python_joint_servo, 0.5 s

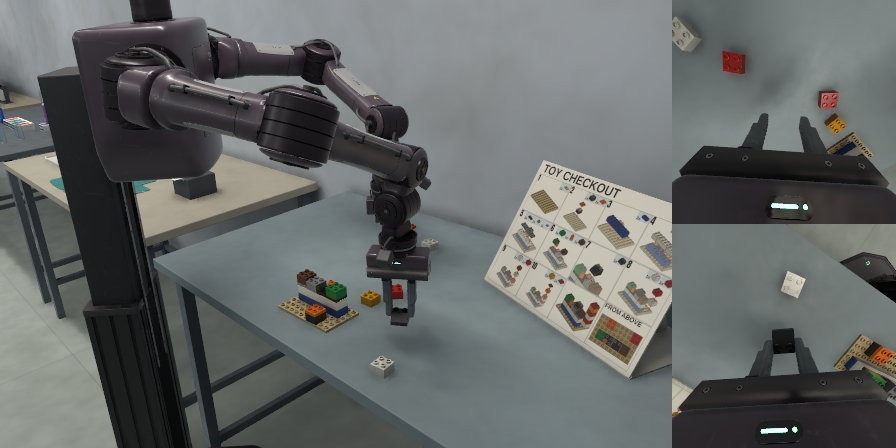R joints 83 36 -110 92 -66 -7 71, 473 -172 88, 0 0 -100, -96 28 0, 30. L joints 83 29 -109 88 -67 -6 -38, 477 125 93, -1 0 -100, -13 -99 0, 44. Torso joints 870. Base. Camera 376 -1151 658, -1 93 -37, 100 -1 -7
right.servo_j([1.443, 0.628, -1.920, 1.599, -1.148, -0.121, 1.245])
right.gripper.move(0.030)
left.servo_j([1.442, 0.498, -1.902, 1.539, -1.175, -0.097, -0.660])
left.gripper.move(0.044)
torso.move(0.870)
base.move(0.000, 0.000, 0.000)

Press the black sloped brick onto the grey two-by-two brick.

right.servo_j([1.522, 0.502, -2.010, 1.809, -1.128, -0.151, 0.687])
right.gripper.move(0.000)
left.servo_j([1.385, 0.534, -1.870, 1.087, -1.152, 0.039, -0.603])
